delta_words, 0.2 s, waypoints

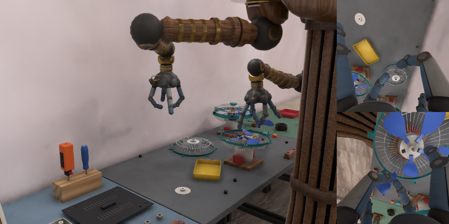R 467 442 1608, 14 99 2, -33 2 94, 6, tips 0 -13 178, 116 0 176, 0 13 178, -123 0 175. L -9 355 1524, 1 100 0, -99 1 -15, 34, tips 0 27 163, 146 0 157, 0 -27 162, -144 0 159. Base. Camera 653, 0 24 97, 100 0 0

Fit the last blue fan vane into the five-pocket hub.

R left 37 down 6 near 32 tipaway 1 cw 14 tipright 1 close 6t500508495i500500500m500488493r494500496 L right 0 tipaway 0 open 1t500500500i500500500m500500500r498500498 B500500500
